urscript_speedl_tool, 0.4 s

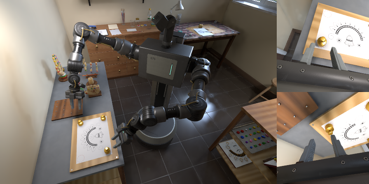R -420 757 612, -5 90 -44, 100 1 -9, 42. L -128 782 372, -67 71 -21, -30 0 95, 42. Base. Camera 883, 1 70 71, 100 -1 0

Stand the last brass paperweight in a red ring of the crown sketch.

speedl(in_tool([0.137, -0.097, -0.176, 0.26, 0.05, 0.39]), a=5) # right
rq_move(158) # right
speedl(in_tool([0.000, 0.000, 0.000, 0.00, 0.00, 0.00]), a=5) # left
rq_move(157) # left
set_base([0.000, 0.000, 0.000])
